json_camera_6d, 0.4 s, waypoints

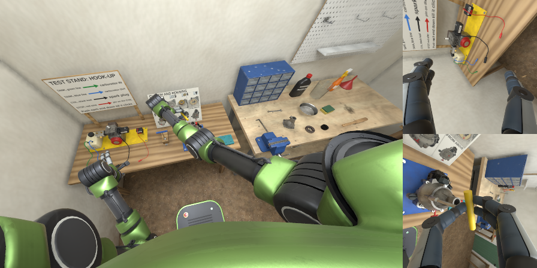R -124 -127 893, 65 -9 76, 48 -72 -50, 7, tips 0 -13 144, 12 11 146, -12 12 146. L -458 162 706, -46 -17 87, 39 84 38, 126, tips 0 75 145, 12 -74 147, -12 -74 147. Base. Head -12 58. Camera 1834, 0 -53 -85
{"right": {"position": [-0.124, -0.127, 0.893], "rotation": [-0.594, -0.683, 0.425, 0.478, -0.724, -0.496], "gripper": 0.007, "thumb": [0.000, -0.013, 0.144], "index": [0.012, 0.011, 0.146], "middle": [-0.012, 0.012, 0.146]}, "left": {"position": [-0.458, 0.162, 0.706], "rotation": [0.793, -0.517, 0.321, 0.393, 0.838, 0.379], "gripper": 0.126, "thumb": [0.000, 0.075, 0.145], "index": [0.012, -0.074, 0.147], "middle": [-0.012, -0.074, 0.147]}, "base": [0.000, 0.000, 0.000], "head": [-0.208, 1.014]}

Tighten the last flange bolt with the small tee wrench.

{"right": {"position": [-0.122, -0.127, 0.895], "rotation": [-0.594, -0.684, 0.423, 0.488, -0.725, -0.486], "gripper": 0.000, "thumb": [0.000, -0.010, 0.143], "index": [0.012, 0.009, 0.145], "middle": [-0.012, 0.009, 0.145]}, "left": {"position": [-0.458, 0.162, 0.706], "rotation": [0.793, -0.518, 0.321, 0.393, 0.838, 0.379], "gripper": 0.126, "thumb": [0.000, 0.075, 0.145], "index": [0.012, -0.074, 0.147], "middle": [-0.012, -0.074, 0.147]}, "base": [0.000, 0.000, 0.000], "head": [-0.208, 1.014]}
